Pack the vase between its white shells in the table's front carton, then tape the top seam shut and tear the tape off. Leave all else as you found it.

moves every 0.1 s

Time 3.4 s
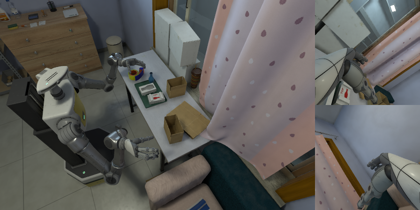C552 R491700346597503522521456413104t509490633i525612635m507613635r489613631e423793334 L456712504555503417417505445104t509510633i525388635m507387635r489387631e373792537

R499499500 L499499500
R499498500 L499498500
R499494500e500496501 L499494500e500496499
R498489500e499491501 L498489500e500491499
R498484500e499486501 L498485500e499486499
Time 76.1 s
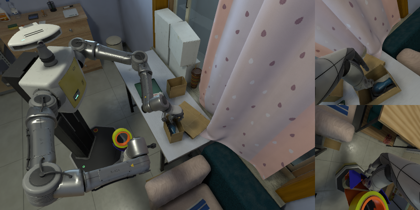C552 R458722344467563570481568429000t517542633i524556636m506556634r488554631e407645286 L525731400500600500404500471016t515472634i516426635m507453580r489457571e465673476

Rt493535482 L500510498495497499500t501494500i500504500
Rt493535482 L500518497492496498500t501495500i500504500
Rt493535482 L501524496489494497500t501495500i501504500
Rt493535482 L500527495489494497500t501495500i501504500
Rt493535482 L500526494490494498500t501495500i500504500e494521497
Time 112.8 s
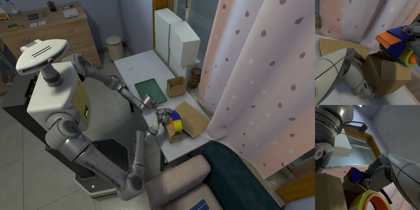C552 R517733416592489538467427560000t517543633i525556635m506556634r490554630e464719300 L518770421528547416405500469057t511499634i516399635m507452568r489453560e403742498

R499519499t494533483 Lt502455494
R499517501499501499500t494533483 Lt502455494
R498512503494501498500t494533483e502500504 Lt502455494
R497508504489501497500t494533483e506493500 Lt502455494
R497506506486500496500t494533483 Lt501455494
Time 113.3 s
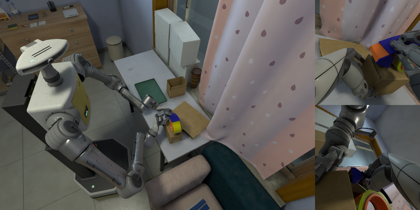C552 R516741418592489538465434567000t517543633i525556635m506556634r490555630e463722303 L518770421528547416405500469057t511499634i516399635m507452568r489453560e403742498

R497505506485500496500t494533483 Lt501455494
R497505506485500496500t494533483 Lt501455494
R497505506486499496500t494533483 Lt501455494
R497505505488499497500t494533483 Lt501455494
R497505503492500498500t494533483 Lt501455494
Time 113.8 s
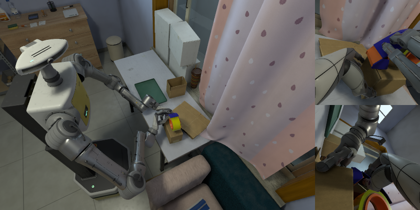C552 R515743421591491540460455580000t517543633i525556636m506556634r490555631e466718301 L518770421528547416405500469057t511498634i516399635m507452568r489453560e403742498

Rt494533484 Lt501455494
Rt494533484 Lt501455494
R499504499499499501500t494533483 Lt501455494
Rt494533483m500494497 Lt500455494
Rt494533483 Lt500455494
Rt494533483 Lt500455494
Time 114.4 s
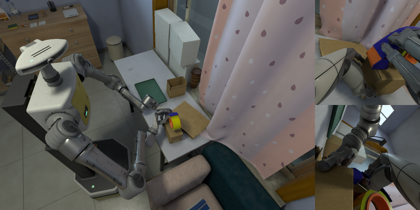C552 R515743421591491541460457581000t517543633i525556636m506557634r490556631e467717301 L518770421528547416405500469057t511498634i516399635m507452568r489453560e404742498

R499505497499500501500t494533483 Lt500455494i504546495
R500507493497501500500t494533483 Lt500455494
R501509489496501500500t494532484 Lt500455494
R503509485t494532484e500495492 Lt500456494
R503508483t505536481i495477489m500491495r499495498e500494491 Lt500456494
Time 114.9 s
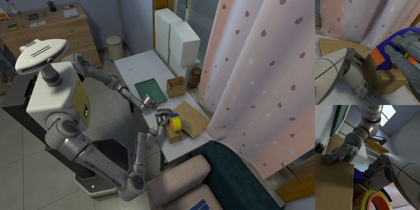C552 R516744418591491540460460582000t518544633i525557636m506557635r490557631e467715299 L518770421528547416405500468057t511498634i517398635m507452568r489453560e404742498

R504508482t504536481 Lt500456494
R504508483t504535481i495477488 Lt500456494
R504508482t504533481i495474487 Lt500456494
R504508483t504533482 Lt499456494
R504509483499500501500t504533482 Lt499456494
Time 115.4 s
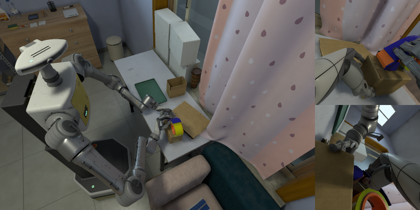C552 R519743410591491540460459582000t518546633i525560637m507558635r488555631e466712293 L518770421528547416405500468057t511498634i517398635m507452568r489453560e404742498

R503509483t504533482r501496498 Lt499456494
R504509482t504533482 Lt499456494
R504509482t504533482 Lt499456494
R504508482t504532481e499494493 Lt499456494
R504508482t504532481 Lt499456494
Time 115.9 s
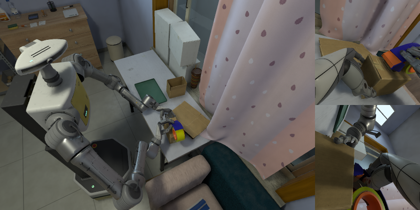C552 R521744402591491541460459582000t518547633i524563637m507557634r489551629e465709288 L518770421528547416405500468057t511498634i517398635m507452568r489453560e404742498

R504508483t504532481 Lt499456494
R504508483t504532482 Lt499456494
R504508482t504531482 Lt499456494
R504507482t504531482 Lt499456494
R504507482t504532481 Lt499456494
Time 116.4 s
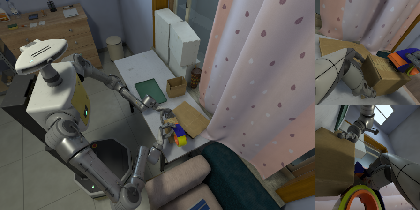C552 R524744394591491541460458581000t518547632i523565638m507556634r489551629e463706284 L518770421528547416405500468057t511498634i517398635m507452568r489453560e404742498

R504506482t504531481 Lt499456494
R503506483t504531481e499493494 Lt499456494
R503504483t504531482e500493494 Lt499456494
R503501484499500500500t504531482e499493493 Lt499456494
R503498485t504531482 Lt499456493
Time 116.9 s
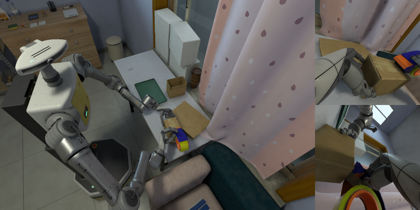C552 R526744386591492541460458581000t518547632i524564638m507556634r489551629e462702280 L518770421528547416405500468057t511498634i517398635m507452568r489453560e404742498

R504496484t504532482 Lt499456494
R504496484498500499500t504532482 Lt499456494i503547494
R503496487496500499500t504532482 Lt499456494
R501497492492501497500t504532482i495471487 Lt499456494
R499499500487501495500t504532482 Lt499456494
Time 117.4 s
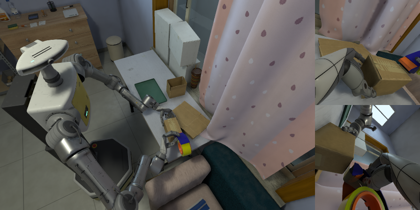C552 R528743379591493541460463584000t518547633i525563637m507557634r489551629e461698276 L518770420528547416405500469057t511498634i518399636m507452568r489453560e404743498

R497500506483500495500t504532481 Lt499456494
R496499510481500494500t504533481i494472487e507483499 Lt499456494
R497499510480500494500t504533481 Lt499456494
R497500509480500494500t505533481 Lt499456494
R496503508480500495500t505533481 Lt500456494
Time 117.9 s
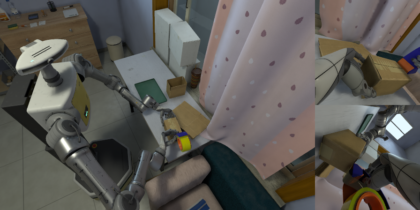C552 R527744383591497542458497591000t518546633i526562637m507557634r489552629e463690274 L518770421528547416405500469057t511498634i518399636m507452568r489453560e403742498

R497507506481500495500t505533481 Lt500456494
R498511504482499495500t505533481 Lt500456494
R499512501484499496500t505533481 Lt500456494
R499513498487500497500t505533481 Lt500456494
R500518493490500499500t505533481 Lt500456494
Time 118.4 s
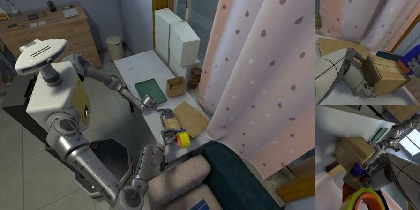C552 R527747385590499543459526587000t518545633i525561637m507556634r489551629e468683277 L518770420528546416405500468057t511498634i517398635m507452568r489453560e404742497

R501520487493500501500t504534481i495472487 Lt500456494
R502519481496501502500t504535480 Lt500456494
R504512481499501501500t504535481 Lt500456494
R506494484502500500500t504534482m498491495 Lt500456494
R501493487503500501500t504534482i495474488 Lt500456494
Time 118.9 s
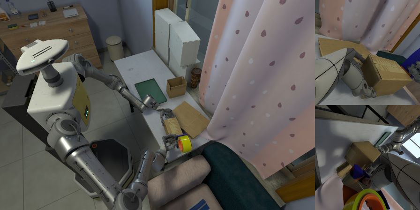C552 R529752377590502543458529586000t518545633i525560637m507556634r489552629e465684274 L518770421528547416405500469057t511498634i518399636m507452568r489453560e404742498

R500495493t504534482r500498499 Lt500456494
Rt504534482m500491495 Lt500456494
Rt504534481i494474487 Lt501456494
Rt504534481 Lt501456494
Rt504534481 Lt501456494
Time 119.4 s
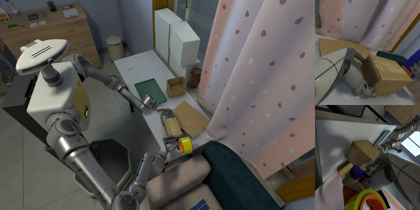C552 R530751376590502543459527587000t518545633i525559637m505556633r489552629e464684272 L518770421528547416405500469057t511498634i518399636m507452568r489453560e403742498

Rt504534482 Lt501456494
Rt504534482 Lt501456494
R498498501t504534482 Lt500464497i501538497
R498491499t504534482m501490495 Lt500486500i500515501
R497482497t504534481 Lt500501500i500499500
R496474494500500499500t504534481
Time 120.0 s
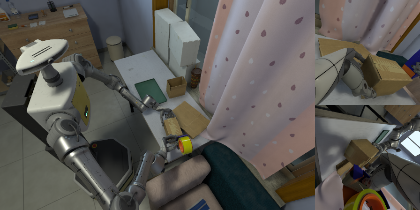C552 R529748375591502542459527587000t518545633i525560637m507556634r489552629e463681271 L518770421528547416405500469059t510500634i518397635m507452568r489453560e403742498

R493469493502499500500t504534482m499491495
R490465491506499500500t504534482 Lt500499500i500500501
R486462490510499500500t504534482 L499499502t500502500i500498500
R483461489514499501500t504534481e481489483 L496497508t499507500i500495500m500501503r500501503
R482462490516498501500t504534481e482491485 L493495517t498509499i499491498m500501506r500501505
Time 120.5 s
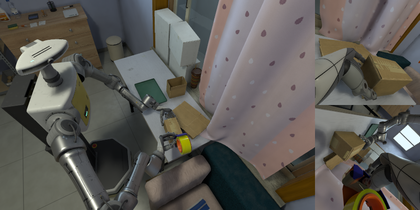C552 R524732370590498543457516589000t518545633i525559637m508556634r489552629e455672262 L518770421528547416405500469063t510503633i518394636m507452568r489453560e403742499

R484469493514498500500t504534481m498490494e486495489 L491492526t499507499i499495499m500500506r500501506
R488478495510499500500t504534481 L489488530t500503500m500500507r500501506
R494488498t504534481 L485478530m500500506r501501505
Rt504534482 L481467529r501502504
Rt504534482 L478460529m500500502
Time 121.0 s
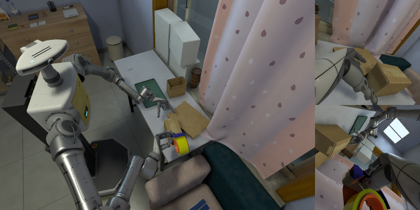C552 R519720367589492544456499590000t518545633i525560637m506555633r489552629e450669258 L511760437528547416405501468075t509511633i517388634m507453579r489456570e396734515

Rt504534481 L476458530500500500500
Rt504534481r500497499 L473461535500497501500e477466537
Rt504534482 L471466542501494501500
Rt504534482 L470475550501492501500
Rt504534482 L469483555501489501500
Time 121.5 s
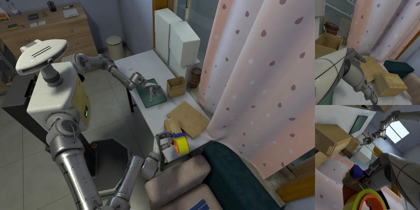C552 R519720367589492544456499590000t518545633i525560637m506555633r489551629e450670258 L497742458535549420408500460074t509511633i517388634m507453580r490457571e380718533

Rt504534482 L468487558502487501500
Rt504534482 L469490558502487501500
Rt504534482 L469491558502487502500e452476509
Rt504534482 L469491559502486502500e453474507
Rt504534482 L469490559502486501500e454475503
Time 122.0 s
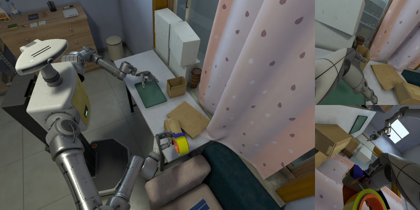C552 R519720367589492544456499590000t518545633i525560637m506555633r489551629e450670258 L481736490551553432421499439074t509511633i517388634m507453580r490457571e352705538

Rt504534482 L470491558502486501500
Rt504534482 L472492553502487501500
Rt504534482 L475493547502488501500
Rt504534482r500497498 L481494536502491501500
Rt504534482 L487496525502493501500
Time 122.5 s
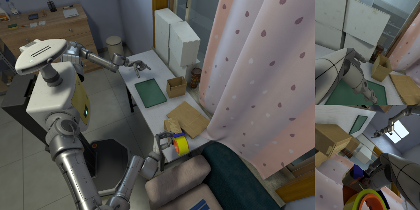C552 R519720367589492544456499590000t518545633i525560637m506555633r489551629e451670258 L469732515562556445434499425074t509511633i517388634m507453580r490457571e333695537

Rt504534482m500490494 L493499514501496500500
Rt504534482
Rt504534482r500498499
Rt504534482m498491495
Rt504534482
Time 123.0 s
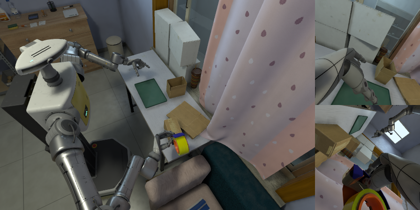C552 R519720367589492544456499590000t518544633i525560637m507555633r489551629e451670259 L466731520564557449438500422074t509511633i517388634m507453580r490457571e331695536

Rt504534482
R499499499t504534482m499490494
R498499498t504534482
Rt504534482
Rt504534482m500489494
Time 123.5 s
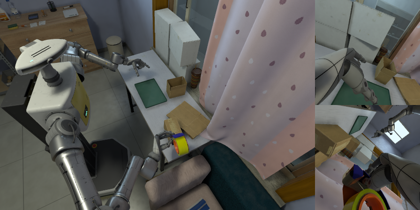C552 R518720367589492544456499590000t518544633i525560637m505555633r489551629e450669258 L466731520564557449438500422074t509511633i517388634m507453580r490457571e331695536

Rt504534482
Rt504534482m501489493
Rt504534482 B500502501
R499499500t504534482m499490494 B498507503
Rt504534482m497492496 B496516506
R498498502t504534482m497491495 B494526509
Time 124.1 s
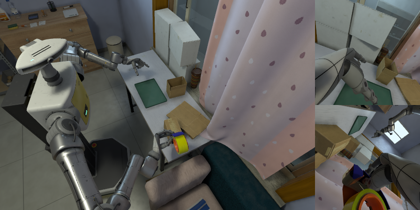C552 R518720370589492545455499589000t518544633i525559637m507555633r489551629e450670262 L464731523565557450438500421074t509511633i517388634m507453580r490457571e328695539

Rt504534482m499490494 B492535512
Rt504534482 B490543515
Rt504534482 B488550518
Rt504534482 B486555520
Rt504534482 B485560522
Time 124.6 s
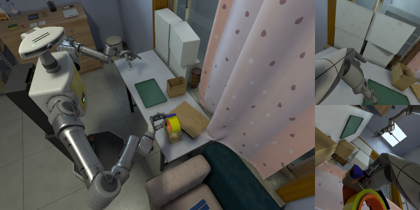C552 R509720398586492550450499587000t518544633i525559637m507555633r489551629e447670290 L448731548567557453442500418074t509511633i517388634m507453580r490457571e309695559

Rt504534482 B484564523
Rt504534482 B484567524
Rt504534482 B483568525
Rt504534482 B483567525
Rt504534482 B484565524
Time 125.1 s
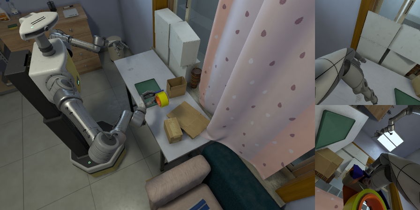C552 R491720444582492557443500582000t518544633i525559637m507555633r489551629e439670330 L417732587571557459450500413074t509511633i517388634m507453580r490457571e277695586

Rt504534482 B485562522
Rt504534482 B486558521
Rt504534482 B487552519
Rt504534482 B489546517
Rt504534482 B491538514
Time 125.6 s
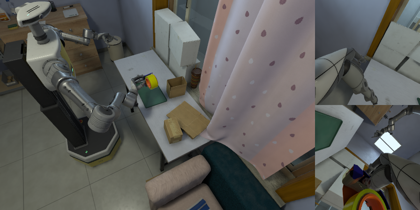C552 R471720486577492564436500577000t518544633i525559637m507555633r489551629e430670364 L384732622574557465457500410074t509511633i517388634m507453580r490457571e249695606

Rt504534482 B493530511
Rt504534482 B495521507
Rt504534482 B497512504
Rt504534482
Rt504534482
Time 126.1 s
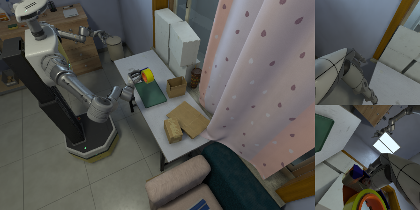C552 R464720497575492566434500575000t518544633i525559637m507555633r489551629e426670375 L374732632575557467460500408074t509511633i517388634m507453580r490457571e240695613

Rt504534482
Rt504534482
Rt504534482r500497499
Rt504534482
Rt504534482
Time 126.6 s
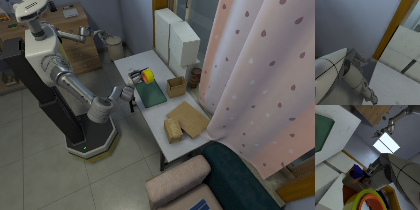C552 R464720497575492566434500575000t518544633i525559637m507555633r489551629e426670375 L375731631575557467460500408074t509511633i517388634m507453580r490457571e240695613

Rt504534482
Rt504534482
Rt504534482
R499498501500499498500t504534482
R499497503501498495500t504534482m499489493
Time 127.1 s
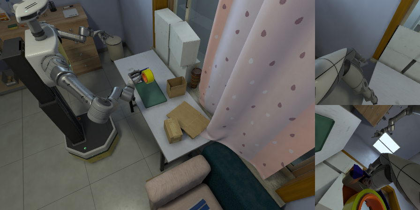C552 R464720497575491566434500575000t518544633i525559637m507555633r489551629e426670375 L375731631575557467460500408074t509511633i517388634m507453580r490457571e240695613

R499496506501496491500t504534482r500497498
R500494510502493486500t504534482m497490494
R501492513502490481500t505534482m496491495
R500492516502488478500t505534482m497490494
R500493517502487477500t505534482m500488493
